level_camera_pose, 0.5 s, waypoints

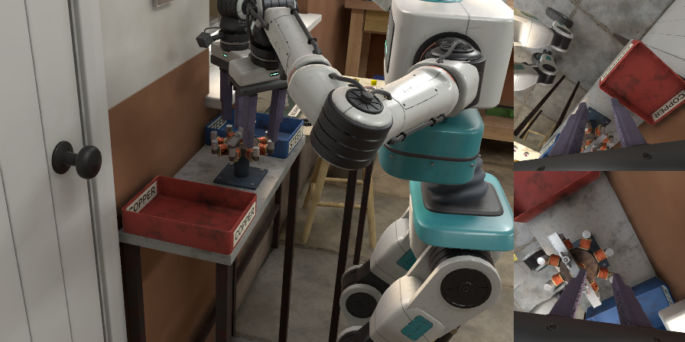R -37 484 1248, 0 100 0, -57 0 82, 46. L 22 426 1008, -4 97 25, -88 8 -46, 42. Base. Camera 619, 2 44 90, 100 -4 0
R491621562500600500443500582046 L506607502496597525412508454042 B500500500

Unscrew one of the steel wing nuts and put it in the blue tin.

R498621561500600500444500583046
